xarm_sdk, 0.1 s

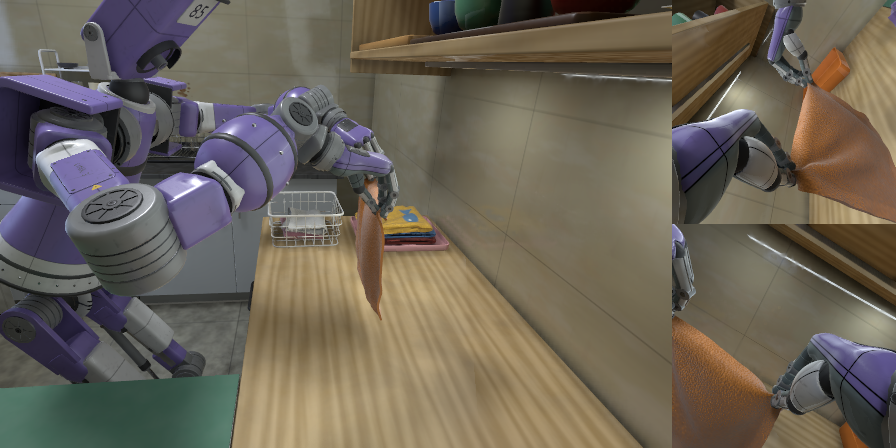R 572 -158 287, 33 13 -94, 94 9 34, 0, tips 18 40 125, 22 52 126, 8 53 126, -13 47 121. L 582 46 292, 51 -6 -86, -39 87 -29, 0, tips 15 -38 126, 22 -53 127, 7 -51 126, -13 -47 122. Base. Camera 451 -825 528, 6 92 -38, 100 -5 4
right.set_servo_cartesian([572.3, -158.3, 287.2, 160.0, -5.2, 97.6])
right.set_gripper_position(0)
right.move_thumb(17.6, 39.8, 125.3)
right.move_index(21.8, 52.4, 126.3)
right.move_middle(8.4, 52.7, 126.3)
right.move_ring(-12.7, 46.7, 121.4)
left.set_servo_cartesian([581.7, 46.5, 292.1, -161.2, 24.6, -147.7])
left.set_gripper_position(0)
left.move_thumb(15.0, -38.2, 125.5)
left.move_index(21.8, -53.3, 126.5)
left.move_middle(7.1, -51.2, 126.0)
left.move_ring(-12.6, -46.7, 121.5)
base.move(0.0, 0.0, 0.0)

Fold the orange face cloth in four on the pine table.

right.set_servo_cartesian([572.4, -158.4, 287.5, 160.0, -5.2, 97.6])
right.move_thumb(21.4, 83.2, 99.8)
right.move_index(18.1, 25.9, 112.4)
right.move_middle(4.7, 38.2, 118.3)
right.move_ring(-12.7, 46.6, 121.4)
left.set_servo_cartesian([581.6, 46.5, 292.2, -161.2, 24.6, -147.7])
left.move_thumb(21.5, -84.1, 98.8)
left.move_index(18.0, -23.2, 111.1)
left.move_middle(4.6, -37.8, 118.5)
left.move_ring(-12.6, -46.6, 121.5)
